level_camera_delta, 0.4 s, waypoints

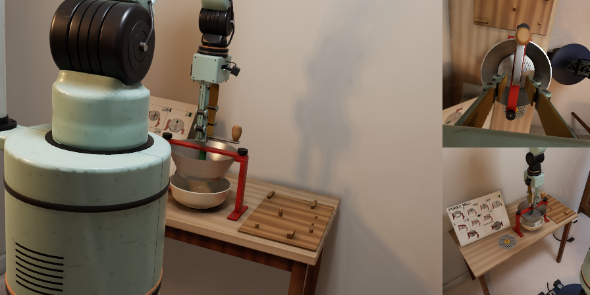R -9 391 1487, 0 100 0, -35 0 -94, 50. Camera 623, 3 28 96, 99 -11 0

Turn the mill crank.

R500484500500500500501
